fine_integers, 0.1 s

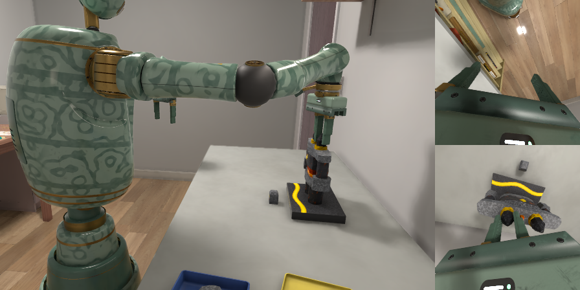R 559 -444 219, 0 0 -100, 26 96 0, 26. L 381 219 184, 0 0 -100, -15 99 0, 110. Base. Camera -146 -972 422, 54 80 -26, 83 -55 2
55916,-44418,21938,-4181,-31123,37,2557,38138,21945,18362,-2329,31294,-39,11000,0,0,0

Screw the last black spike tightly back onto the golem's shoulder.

55960,-44428,21881,-4054,-31212,-26,3958,38185,21942,18342,-2329,31300,-42,11000,5,3,0
